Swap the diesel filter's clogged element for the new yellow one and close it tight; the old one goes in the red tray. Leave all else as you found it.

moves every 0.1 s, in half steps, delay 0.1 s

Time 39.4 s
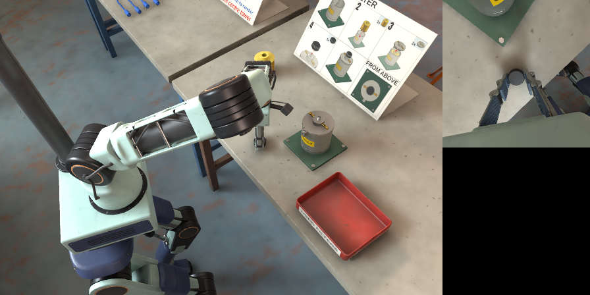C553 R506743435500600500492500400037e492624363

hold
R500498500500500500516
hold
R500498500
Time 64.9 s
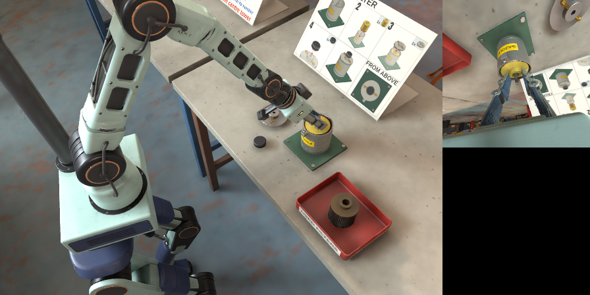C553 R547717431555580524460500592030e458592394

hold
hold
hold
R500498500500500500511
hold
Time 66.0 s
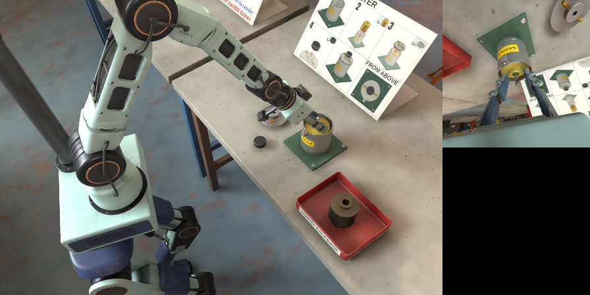C553 R548718431555580524460500592041e459593395

R500456500500500500514
R498442500498500502500
R497438504495496503500
R489442514489488506500
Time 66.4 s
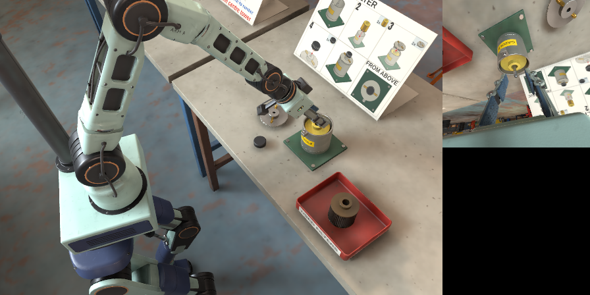C553 R547710431555580523460500592051e454589391

R476454526481480510500
R462476543477474514500e497496493
R454498554476474516500e509504508
R451512557476472516500
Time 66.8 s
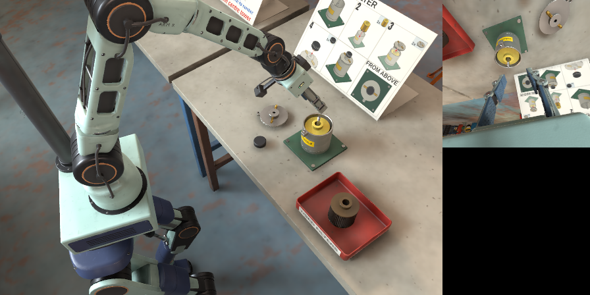C553 R542700437546586520448508585055e450587387

R449522557478472516500
R452528553482472517500
R455534552482470517500
R457540548482470517500
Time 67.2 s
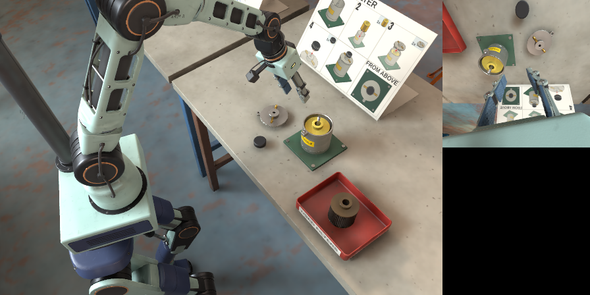C553 R532704449532594513430514571055e455590392

R458546544484470517500
R466556538486470520500
R471564531488470520500
R479568522488470520500
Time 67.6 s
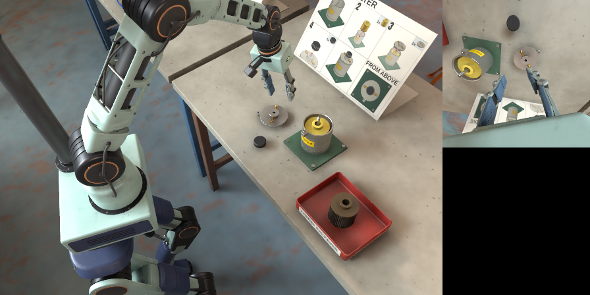C553 R522716460514599506413510549055e467600400

R485566515490472518500
R492554509493478515500
R498536502496484509500
R500516500499492504500
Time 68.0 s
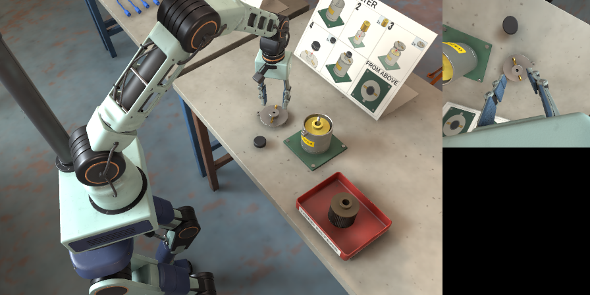C553 R519729463501600500405501531055e476610404

R500506500
hold
hold
R500512500
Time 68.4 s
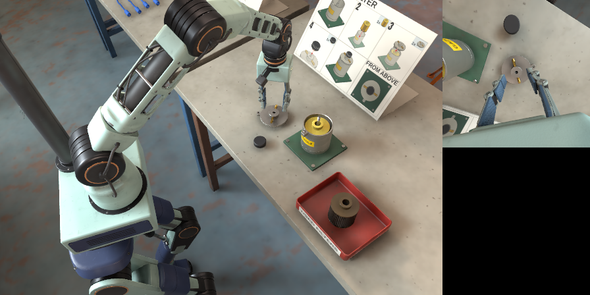C553 R519731463500600500404500529055e476611404

R498524500
R498530500500502500500
R500528502
R500526500
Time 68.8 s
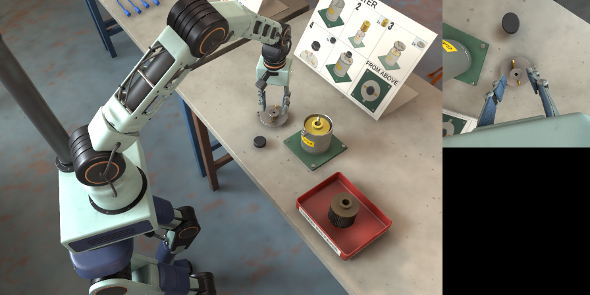C553 R519735463500600500405500530055e478614406

R500522500
hold
R500502500
R500500500500500500460
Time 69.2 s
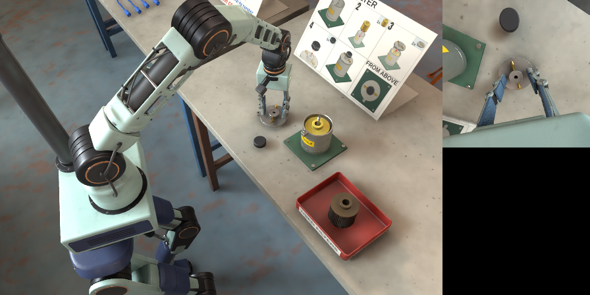C553 R519739463500600500404500530055e479615407

R500500500500500500460
R500500500500500500460
R500500500500500500460
R500500500500500500464
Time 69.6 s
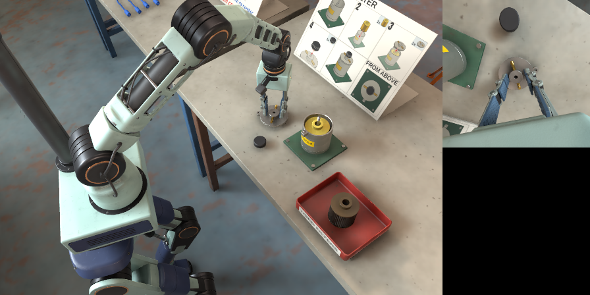C553 R519739463500600500404500530033e479615407

hold
hold
hold
R500482500500496500500
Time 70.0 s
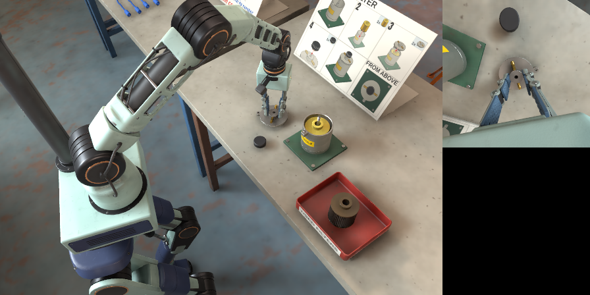C553 R519739463500600500404500530033e479615407

R500458500500490500500
R502428500500480500500
R502406498500472500500
R505396497500466500500
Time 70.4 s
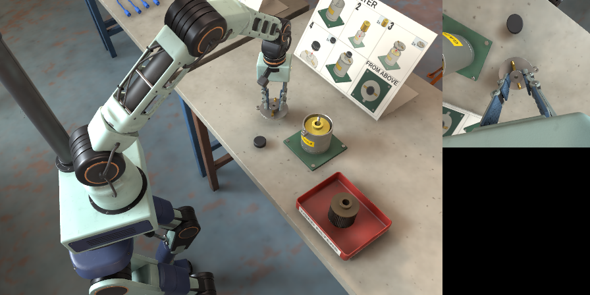C553 R519728463500600500402500519033e477611404

R508394491500464502500
R521400480500466502500
R534410466500466500500
R549430449500464500500
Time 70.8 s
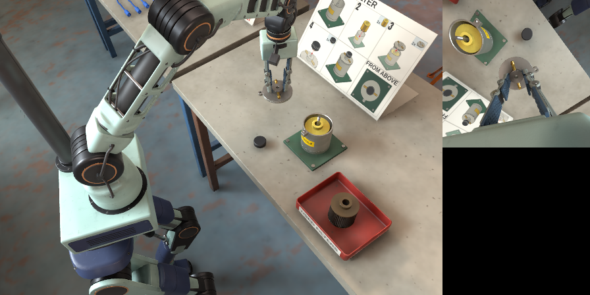C553 R523703458501600500401501489033e471602395

R562452437500464502500e518504455
R572476427500466502500
R575494426500466500500
R570506429500466500500
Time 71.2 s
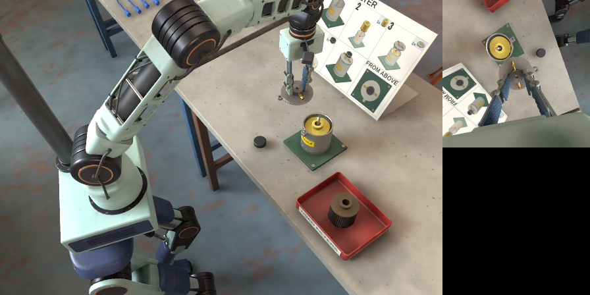C553 R536697445500600500406500466033e474603387

R565512432500468500500
R547520451500474498500
R526522471500482498500
R510514492
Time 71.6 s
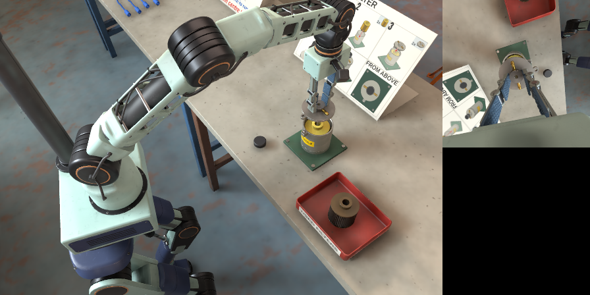C553 R548701432500600501416500446033e481608380

hold
hold
hold
hold
R500512500500498500500
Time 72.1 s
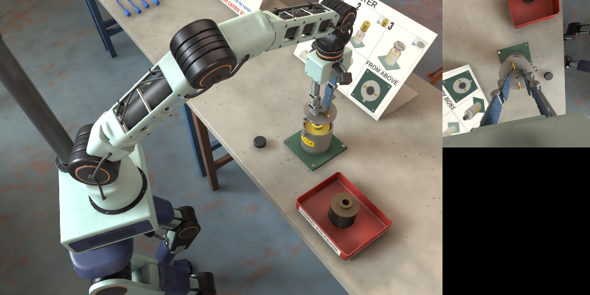C553 R549702432500600500416500445033e481609380

R500526500
R500530500
R500524500
R498520500
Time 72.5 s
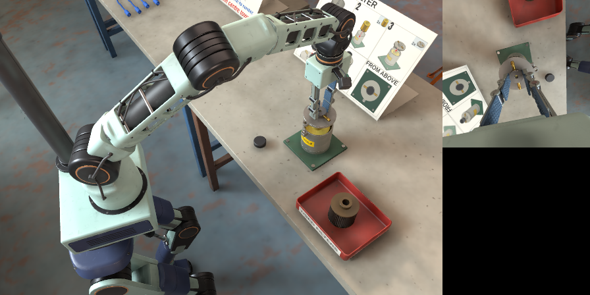C553 R549706432500600500417500444033e483610380

R500522500
R500522500
R500520500
R500518500
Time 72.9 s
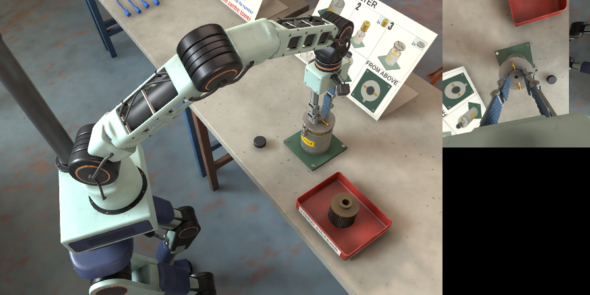C553 R549712432500600500417500445033e484612380

R498518500
R498512502
hold
hold
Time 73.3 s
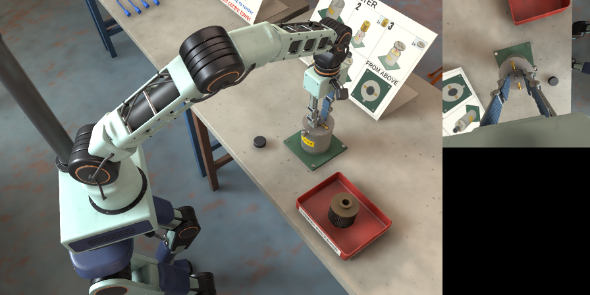C553 R549714432500600500417500445033e485613380

R500500500500500500519
R500498500
hold
hold
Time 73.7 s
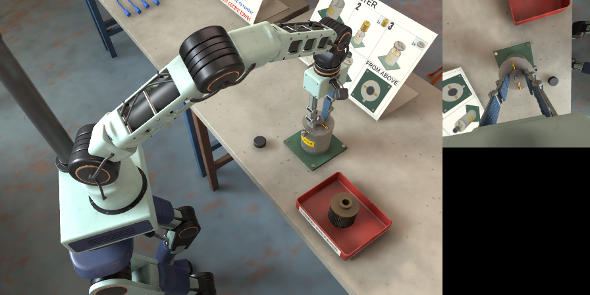C553 R549714432500600500417500445046e485613380

hold
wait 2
R500482500
R500462500500498500506
R494448501500492500500
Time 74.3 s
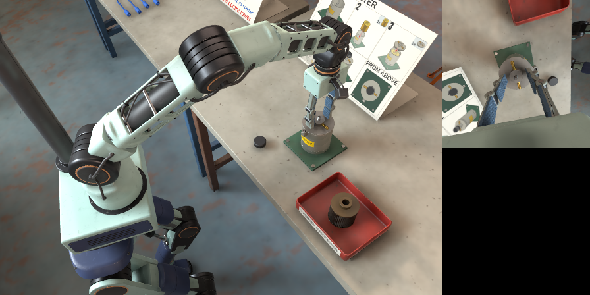C553 R549713432500600500417500445052e484612380

R484446501500484500500
R461460502500476500500
R438480505500470500500
R423500507500468502500e467466481
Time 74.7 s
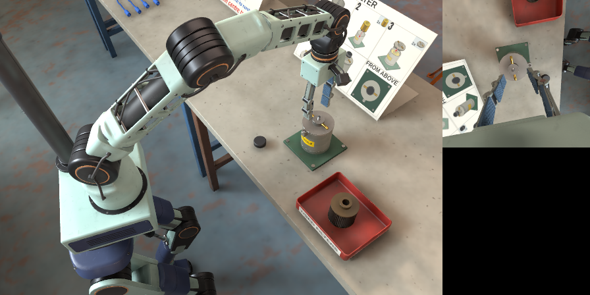C553 R544702432501600500424501435058e479606379

R419516506500466502500e471472482
R419528506500464502500e474476486
R419534508500464502500e478480489
R425540505500466502500
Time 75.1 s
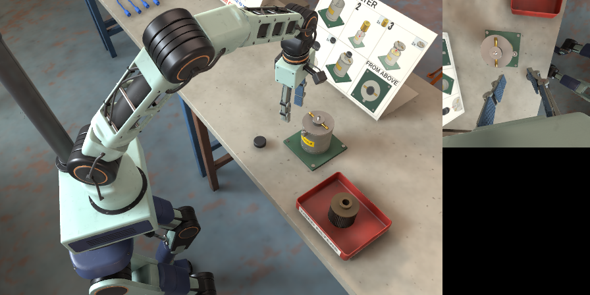C553 R525706434500600500446500416058e471598375

R432550504500464500500
R440560506500464500500
R450566504500466502500
R463572502502466502500
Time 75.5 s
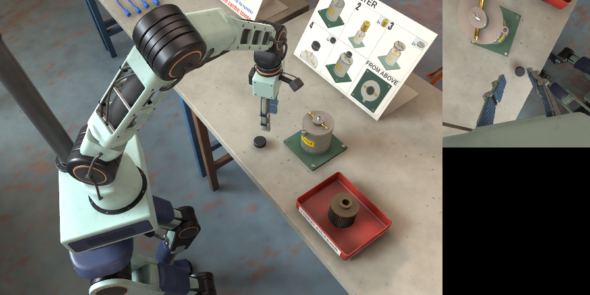C553 R511718435501600500470500405058e471599375

R475572501502468502500
R488556500500476500500
R496538501500484500500
R498518500
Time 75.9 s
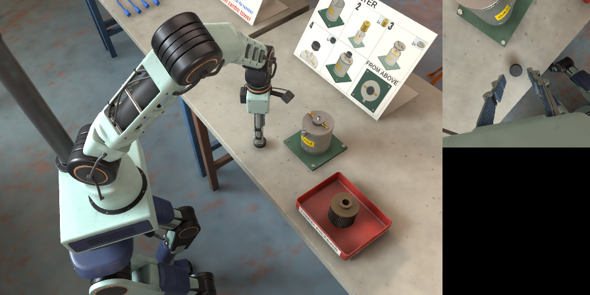C553 R507731435500600500489500401058e476603377

hold
hold
hold
hold
R502514500
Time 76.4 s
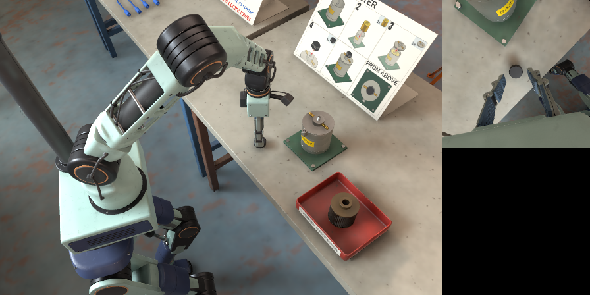C553 R506733435500600500492500400058e477604377

R502526502
R502532502
R500532500
R500530500
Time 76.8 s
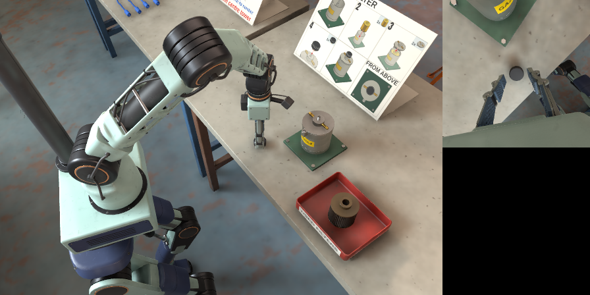C553 R507738436500600500492500400058e480607379

R498524500
R500514500
R500504500
hold
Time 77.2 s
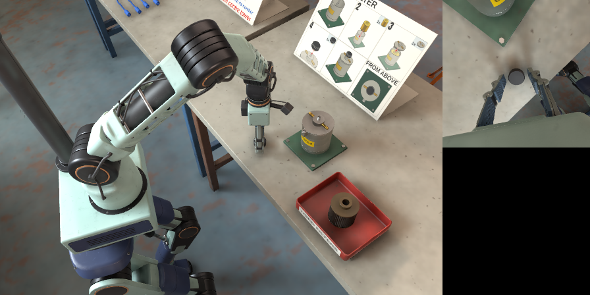C553 R507743436500600500492500400058e482609380

R500500500500500500460
R500500500500500500460
R500500500500500500460
R500500500500500500460
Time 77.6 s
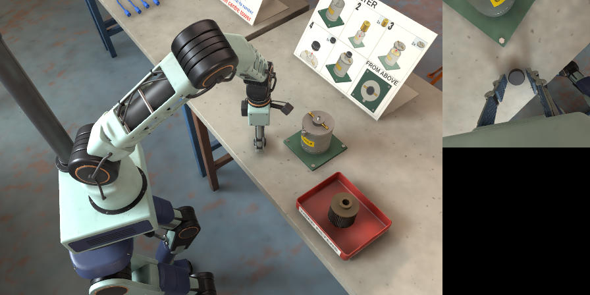C553 R507743436500600500492500400047e482609380

R500500500500500500460
hold
hold
hold
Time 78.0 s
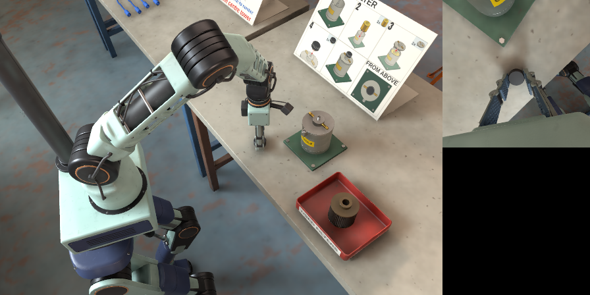C553 R507743436500600500492500400038e482609380

R500482500500496500500
R500464500500492500500
R502440498500482500500
R504424499500472500500
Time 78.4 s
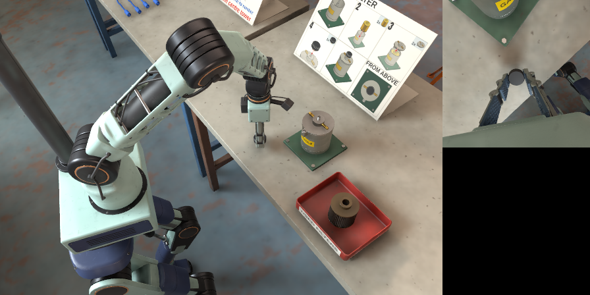C553 R506737436500600500496500400038e480607379

R513414499500466500500
R521416498500466502500
R535418499500466502500
R546422497500466502500
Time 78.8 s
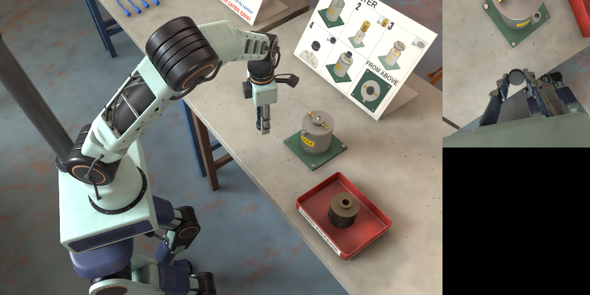C553 R511717435500600500524500403038e474601370

R558432496500464500500
R568442496500464500500
R577454493500466500500
R585462493500466500500
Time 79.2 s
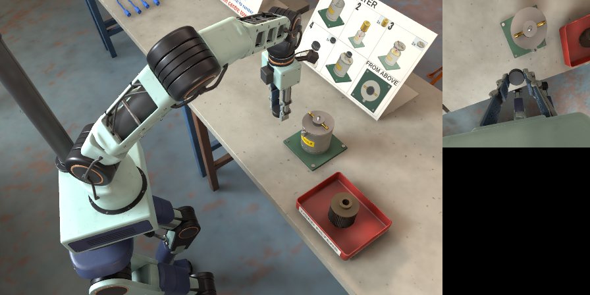C553 R523704434500600500546500411038e475602367

R587472494500464500500
R585482495500466498500e542548505
R575498495500470498500e545558499
R560514496498474498500e561590480
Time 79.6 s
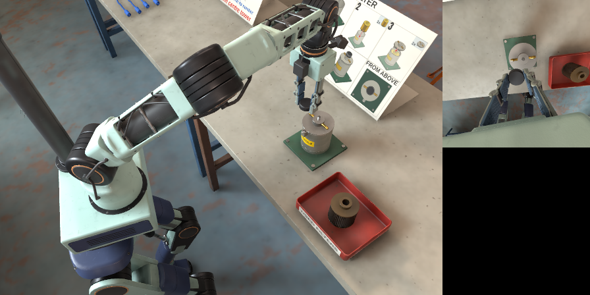C553 R541699432499600500567501426038e483611367

R543524499500478498500e562608466
R525530497500484498500e547600469
R509522498e529568479
R502510500500498498500
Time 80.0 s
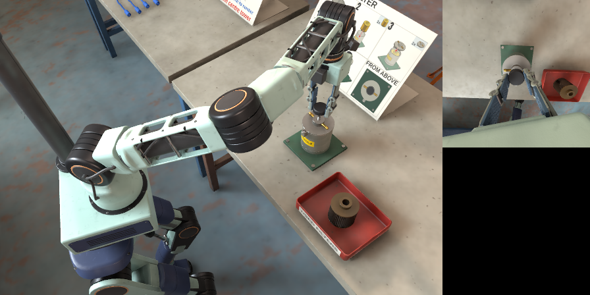C553 R549704432499600500578500437038e495632362

hold
hold
R500502500
R498510500
R496518499
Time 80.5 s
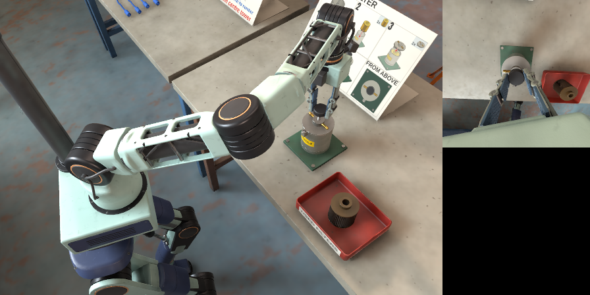C553 R549705432500600500578500437038e497635361

R498520500
R500518500
hold
R498504500
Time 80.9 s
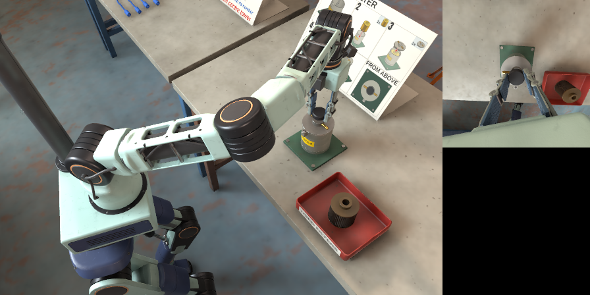C553 R549710431500600500578500437038e497637360

hold
hold
R498500500500538502500
R498500500500576502500e495490503
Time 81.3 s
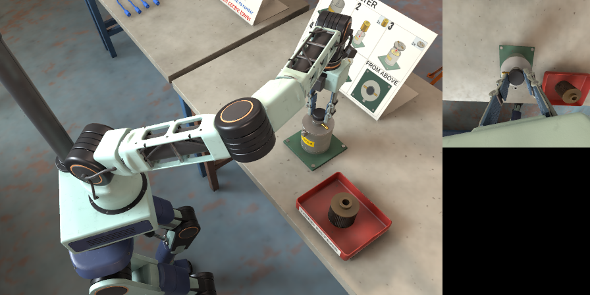C553 R549710431500600500576500435038e497636360

R498502500500598500500
R498502500500606500500e494482507
R498502500500610500500
R498502502500610500500e492480509
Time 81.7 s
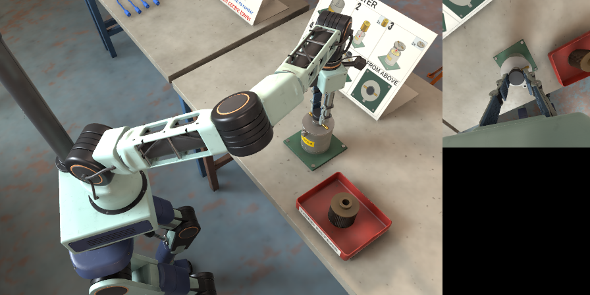C553 R549710431500600500511500401038e496632362

R498502502500610500500
R498502502500610500500
R498502502500610500500e491480512
R498502502500610500500
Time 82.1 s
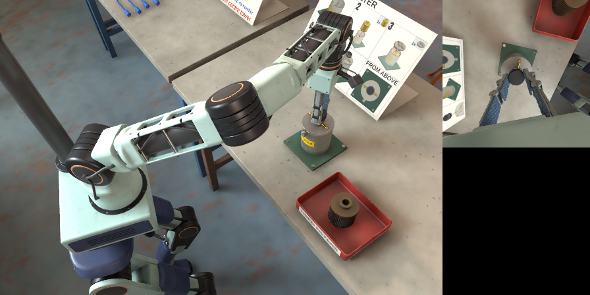C553 R549709431500600500434500425038e493627364

R498502502500610500500
R498502502500612500500e490478516
R498502502498612500500
R500504502498612500500e490480518
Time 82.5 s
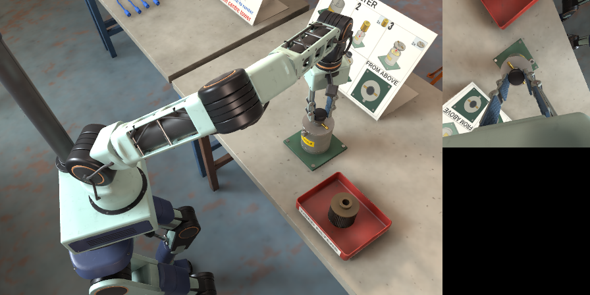C553 R549709431500600500401500488038e492623366

R500504502500610500500
R500504502498610500500
R500504502498610500500e489482522
R500504502498612500500
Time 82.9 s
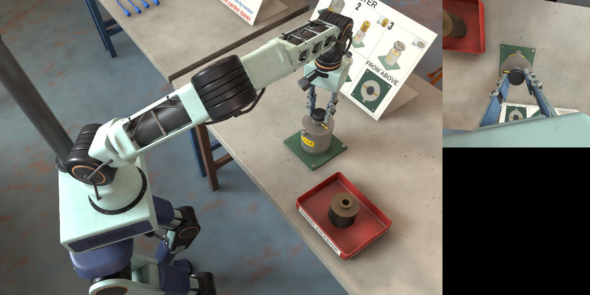C553 R549709431500600500424500565038e489619371

R500504502498612500500
R500504502498612500500e489484524
R500504502498610502500
R500504502498610502500
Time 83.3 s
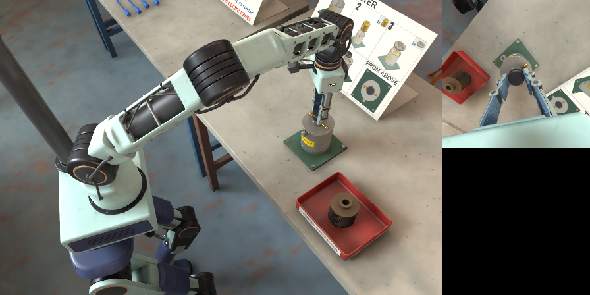C553 R549709432500600501498499600038e486615375

R500504500498610502500
R500504500498610502500e489490524
R500506500498610502500
R500506500498612502500
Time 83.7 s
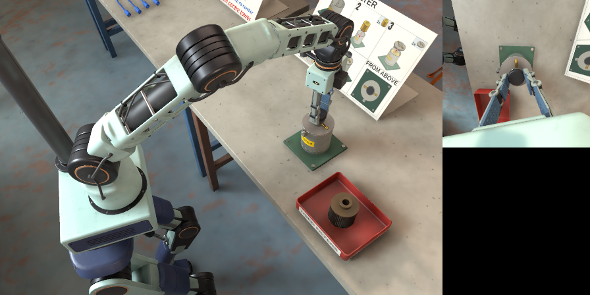C553 R549709432500600501579499561038e483610381

R498506500498610502500e490494527
R498506500498612502500
R498506500498610502500
R498506500498610502500e492496527
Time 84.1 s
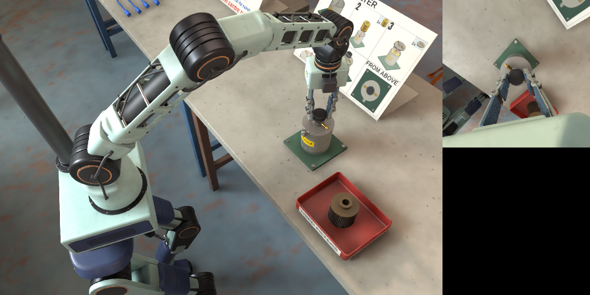C553 R549709432501600501600499493038e480609385

R498506500498602502500
R498506500498588502500e489496534
R498506500498554502500
hold
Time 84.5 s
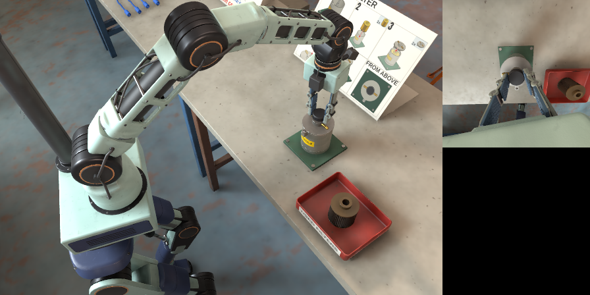C553 R549709432501600501564500423038e477607392

R498506500500502502500
hold
R498506500500500502511
hold
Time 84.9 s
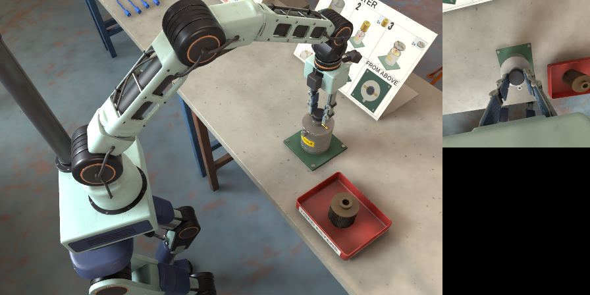C553 R549709432501600501561500420038e477607392

hold
hold
R500500500500492500500
R500500500500460500500e498500510
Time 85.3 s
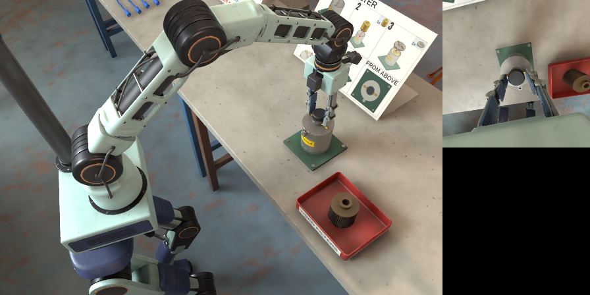C553 R549710432500600501561500421049e477607392

R500500500500426502500
R500498502500404500500
R500500498500394500500
R500500500500390500500
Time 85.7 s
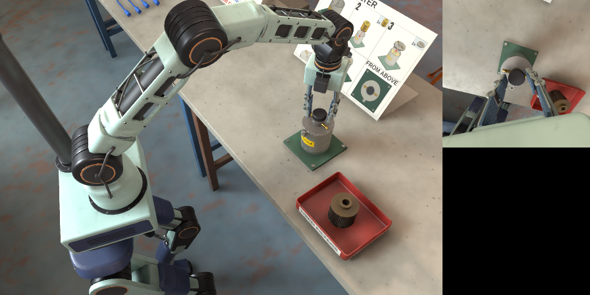C553 R549710432500600500594500467049e478607392

R500500500502390502500
R500500500502390502500e516510471
R502498500502390500500
R500500500500388500500
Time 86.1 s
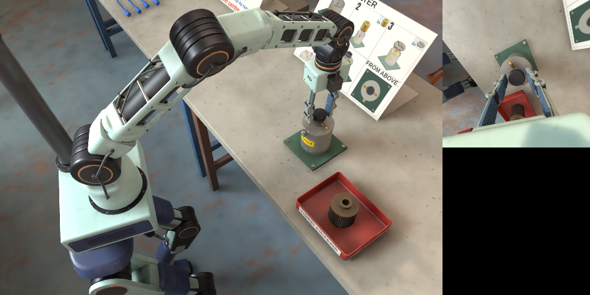C553 R549710432500600500582500557049e481609385

R500500500500390500500e514512474
R500500500502392500500
R500500498502390500500
R500500500500390500500
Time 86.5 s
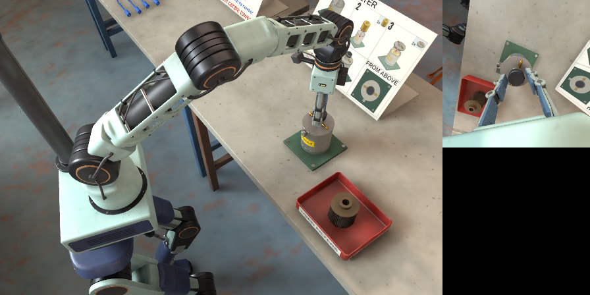C553 R549710432500600500514500599049e484611380

R500500502500390502500e515518477
R500500500500390502500
R502500498500390500500
R500500500500388500500e513520476
